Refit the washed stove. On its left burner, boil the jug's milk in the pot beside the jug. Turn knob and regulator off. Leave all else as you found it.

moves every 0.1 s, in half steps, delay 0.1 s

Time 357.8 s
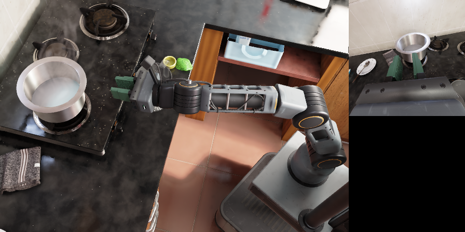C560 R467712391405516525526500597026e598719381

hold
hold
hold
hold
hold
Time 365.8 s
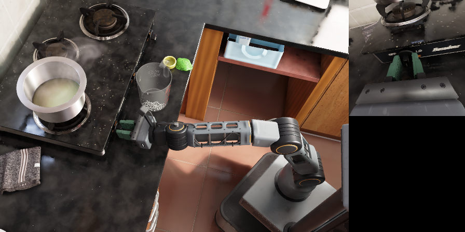C560 R464780395406525525526500597026e596765382

hold
hold
hold
R502500500500500500497
R502500500500500500497
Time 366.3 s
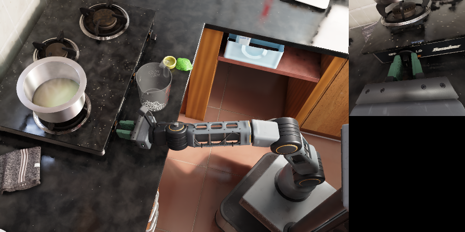C560 R464780395406525525526500597023e596765382

hold
R500500500500500500497
hold
R500500500500500500497
hold
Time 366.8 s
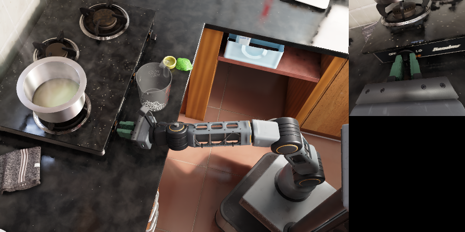C560 R465780395406525525526500597017e596765382

R500500500500500500497
hold
R500500502500500500497
R501500504
hold
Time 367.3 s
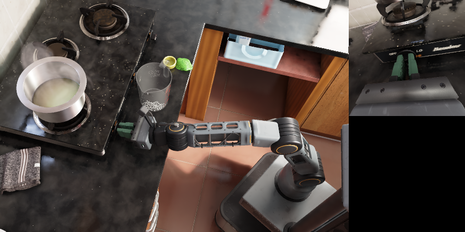C560 R464780395406525525525500597011e596765382

hold
hold
R499500504465510509500
R499500504430520517500
R501500504417522522506
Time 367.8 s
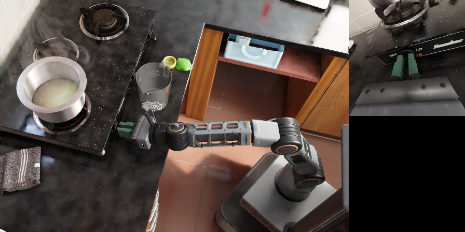C560 R464780395406525524529519594011e596765382

R501500504415524522500
R501500504414524520506
R503500504414524520500
R502500502414526520506
R502500502414526520500
